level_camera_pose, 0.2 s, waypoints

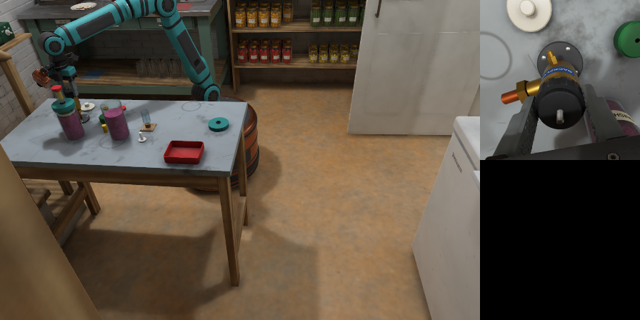R -806 731 1462, 0 100 0, 97 0 -26, 47. Base. Camera 1674, -4 62 78, 100 6 0
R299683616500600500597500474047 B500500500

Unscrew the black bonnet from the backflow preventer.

R299683615500600500596500472058
